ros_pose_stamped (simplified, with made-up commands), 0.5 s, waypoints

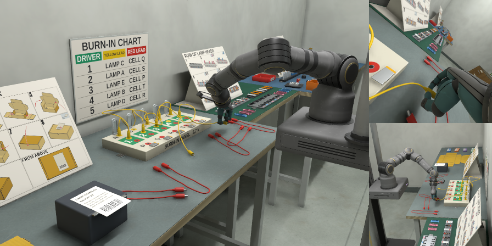R 456 -24 36, 10 -2 -99, -15 -99 0, 1, tips 15 28 90, 16 46 92, 5 38 52. Base. Camera -141 1209 499, 51 -80 -32, -84 -54 2
pose: {position: {x: 0.4560, y: -0.0240, z: 0.0360}, orientation: {x: 0.996, y: -0.075, z: 0.050, w: 0.004}}
gripper: {position: 0.0014}
thumb: {thumb_x: 0.0150, thumb_y: 0.0280, thumb_z: 0.0896}
index: {index_x: 0.0156, index_y: 0.0462, index_z: 0.0916}
middle: {middle_x: 0.0052, middle_y: 0.0378, middle_z: 0.0524}
base: {forward: 0.0000, left: 0.0000, turn_left: 0.000}

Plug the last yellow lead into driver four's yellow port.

pose: {position: {x: 0.4566, y: -0.0374, z: -0.0010}, orientation: {x: 0.994, y: -0.090, z: 0.060, w: 0.006}}
gripper: {position: 0.0000}
thumb: {thumb_x: 0.0163, thumb_y: 0.0388, thumb_z: 0.0847}
index: {index_x: 0.0181, index_y: 0.0360, index_z: 0.0855}
base: {forward: 0.0000, left: -0.0003, turn_left: 0.000}
